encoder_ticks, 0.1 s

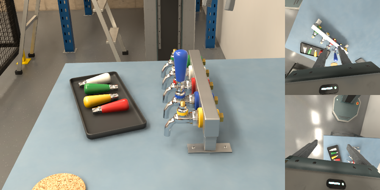R joints 119 45 -90 118 -63 98 -106, 478 -212 361, 0 0 -100, 0 100 0, 128. L joints 92 33 -79 88 86 -86 21, 728 146 248, 24 -18 -95, 57 82 -2, 46. Torso joints 737. Camera 1564 73 471, -87 -11 -48, -11 99 -4
3400,2565,1019,3387,1335,3164,844,128,3098,2422,1151,3047,3026,1073,2282,46,737

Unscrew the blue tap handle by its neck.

3400,2565,1019,3386,1335,3164,843,128,3019,2405,1207,2914,3051,1214,1918,47,737
